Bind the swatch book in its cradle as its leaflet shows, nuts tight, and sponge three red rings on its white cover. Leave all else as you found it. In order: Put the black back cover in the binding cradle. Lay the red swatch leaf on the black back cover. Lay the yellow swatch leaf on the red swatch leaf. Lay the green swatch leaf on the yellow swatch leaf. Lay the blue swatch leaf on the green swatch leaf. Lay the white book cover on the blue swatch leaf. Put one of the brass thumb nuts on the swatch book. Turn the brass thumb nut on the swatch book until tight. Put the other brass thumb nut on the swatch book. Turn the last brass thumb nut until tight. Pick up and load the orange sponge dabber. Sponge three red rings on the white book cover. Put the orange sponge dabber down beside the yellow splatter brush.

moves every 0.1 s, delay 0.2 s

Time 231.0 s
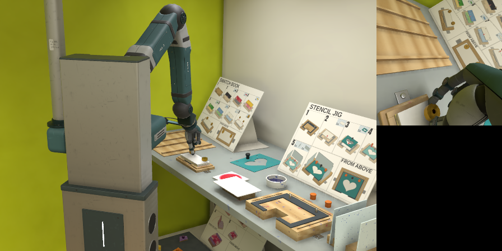C516 R505660719500600500549500587006t507530624i522560625m506545570e486521675

Rt509511497i497490497
Rt503500500i497501500
Rt502497500i498504500
Rt501495500i499505500
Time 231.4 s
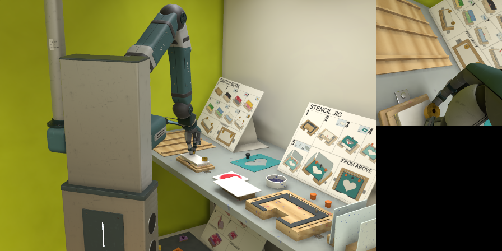C516 R505660719500600500549500587010t513528624i516562625m506544570e486521675

Rt499497500i502504500
Rt493499500i508501500
Rt487504500i512496500
Rt486507500i513493500
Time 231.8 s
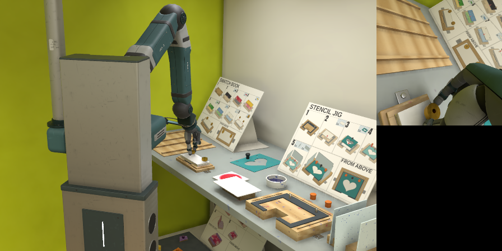C516 R505660719500600500549500587016t512524624i518566625m506545570e486521675

Rt492508499i508492499
Rt501510499i501491498
Rt508511499i495489497
Rt509511499i493489497
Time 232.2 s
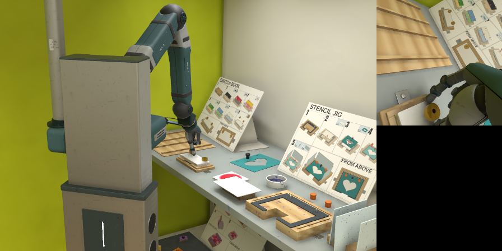C516 R505660719500600500549500587003t500532624i530558625m506545570e486521675

Rt509506500i494492498
Rt509506499
Rt510506499i495493497
Rt511507498i495493496
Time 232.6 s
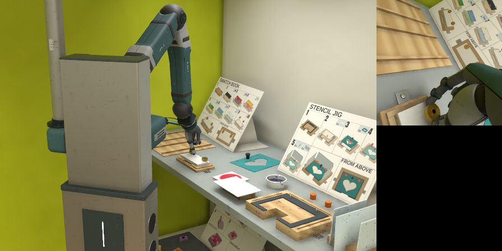C516 R505660719500600501549500587002t503534624i527557625m506545570e485521675

Rt511507498i494493496
Rt512508497i494492496
Rt512509497i495491496
Ri496490497
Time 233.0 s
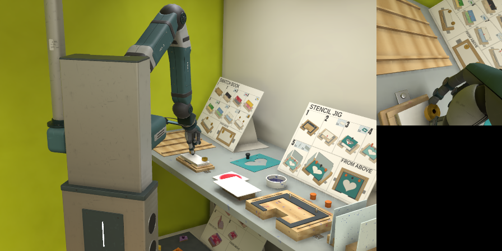C516 R505660719500600500549500587006t507530624i521560625m506545570e485521675

Rt510511497
Rt505498500i497503500
Rt504495500i499506500
Rt502496500
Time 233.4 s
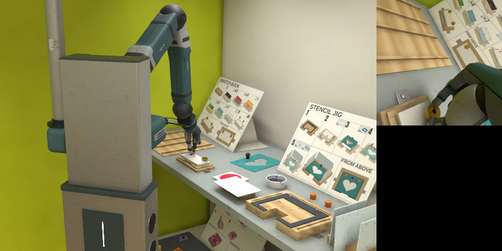C516 R505660719500600500549500587010t512528624i516561625m506545570e485521675

Rt496498500i505503500
Rt489502500i510498500
Rt486506500i514494500
Rt489508500i510492500
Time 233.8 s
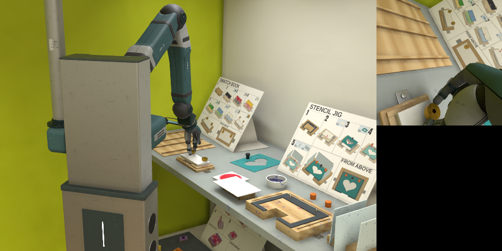C516 R505660719500600500549500587015t510524624i521566625m506545570e486521675

Rt497509500i504492499
Rt505511499i497490497
Rt509512498i493488496
Rt510507499i494491497
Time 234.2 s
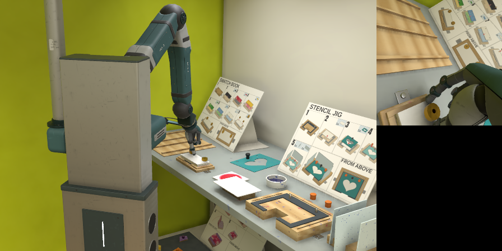C516 R505660719500600500549500587001t501534624i530556625m506545570e486521675

R500500500i494492498
Rt510505499i495493497
Rt511506499i495493497
Rt512506498i494493496
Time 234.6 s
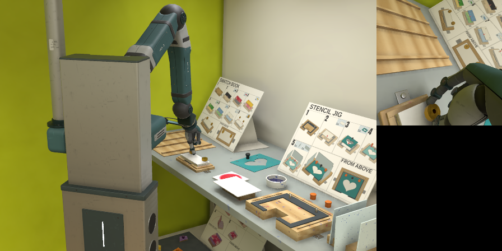C516 R505660719500600501549500587001t502534624i526557625m506545570e485521675

Rt513507498i494493496
Rt514508497i494492496
Rt514509498i495491497
Rt514510498
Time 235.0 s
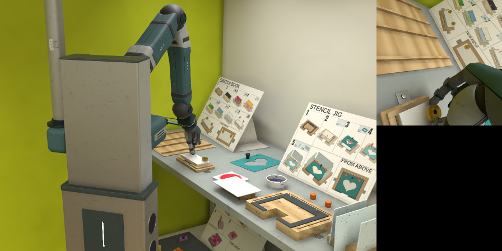C516 R505660719500600501549500587006t504531623i520560625m506545570e485521676

Rt509498501i497502500
Rt507496500i499504500
Rt506495500i499505500
Rt500497500i503503500
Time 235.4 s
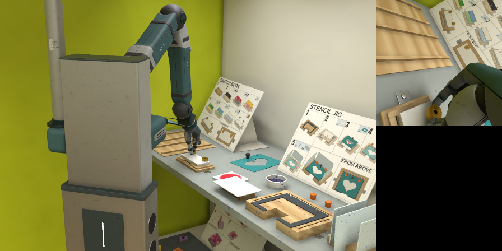C516 R505660719500600500549500587012t512527624i516563625m506545570e485521676

Rt492500500i509500500
Rt487504500i513496500
Rt486508500i512493500
Rt493508500i506492499
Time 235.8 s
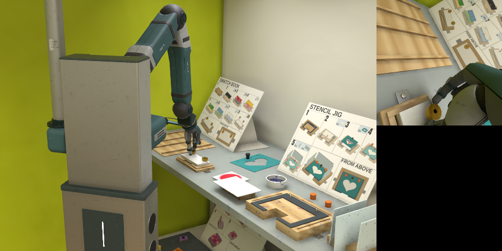C516 R505660719500600500549500587014t507525624i524565625m506545570e486521675

Rt501510499i499490498
Rt508512499i494488497
Rt509511499i493489497
R500500500t510507500i494492498
